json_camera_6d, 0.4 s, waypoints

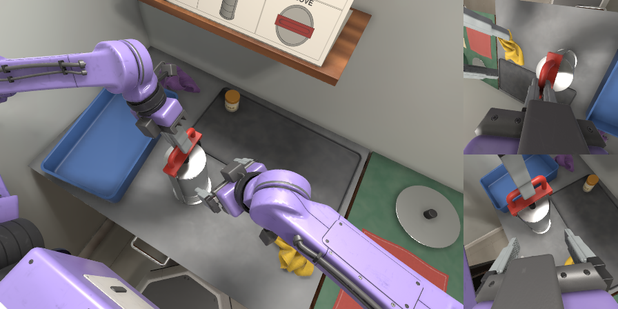R -22 52 569, -43 -7 90, 76 -57 32, 94. L -109 -22 599, 32 59 74, -82 -21 53, 11. Base. Camera 798, 4 -45 -89
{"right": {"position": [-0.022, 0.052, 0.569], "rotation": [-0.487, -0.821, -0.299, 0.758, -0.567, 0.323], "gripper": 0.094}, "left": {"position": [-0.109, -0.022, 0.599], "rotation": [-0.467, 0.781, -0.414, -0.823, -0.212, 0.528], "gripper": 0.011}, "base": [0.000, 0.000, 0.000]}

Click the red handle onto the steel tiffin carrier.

{"right": {"position": [-0.022, 0.052, 0.569], "rotation": [-0.487, -0.821, -0.299, 0.758, -0.567, 0.323], "gripper": 0.094}, "left": {"position": [-0.110, -0.020, 0.602], "rotation": [-0.467, 0.781, -0.415, -0.823, -0.212, 0.527], "gripper": 0.001}, "base": [0.000, 0.000, -0.001]}
